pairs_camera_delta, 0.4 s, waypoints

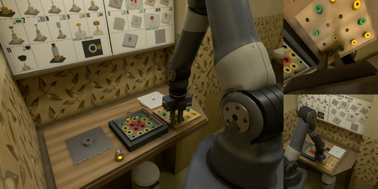R 146 112 737, 5 88 47, 95 -19 26, 21. Base. Camera 492, -5 -88 -47

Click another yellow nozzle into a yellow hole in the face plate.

position x=+0 y=+1 z=+0 grip=-21 | base forward=+0 left=+0 turn_left=+0.0
